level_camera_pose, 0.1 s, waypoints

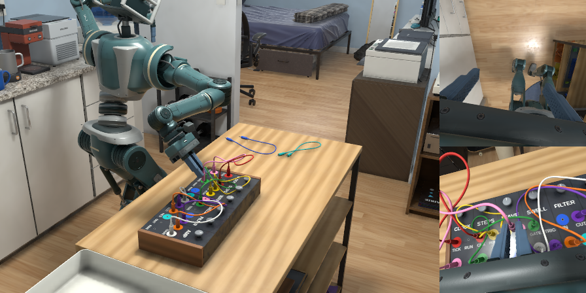R -54 676 1321, 60 75 -28, -43 1 -90, 11. L -365 480 2389, 0 100 0, 74 0 -67, 110. Base. Camera 1621, 0 41 91, 100 -1 0
R487669580560575472457501410011 L409620847500600500574500433110 B500500500

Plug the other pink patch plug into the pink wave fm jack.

R487677580562574473458501409000
